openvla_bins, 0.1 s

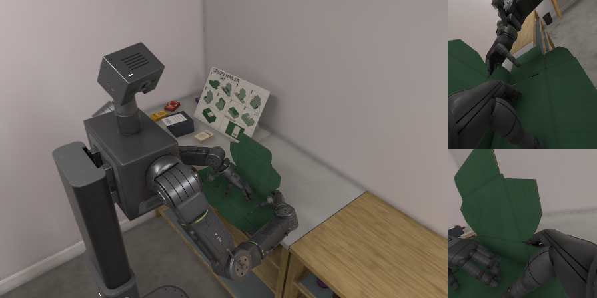R 162 198 1427, -65 9 76, 61 -54 59, 81, tips 13 -11 103, 18 88 105, 3 89 106, -11 90 102, -24 88 86. L 56 202 1482, 3 81 59, -93 -20 32, 81, tips 14 8 103, 18 -89 104, 3 -89 106, -11 -90 102, -24 -88 86. Base. Camera 1053, 0 -81 -59

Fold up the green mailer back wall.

132 130 128 126 128 127 255 128 128 128 128 128 128 128 128 128 128 128 128 128 128 128 128 128 128 128 128 128 255 128 128 128 128 128 128 128 127 127 128 128 128 128 128 128 128 128 128
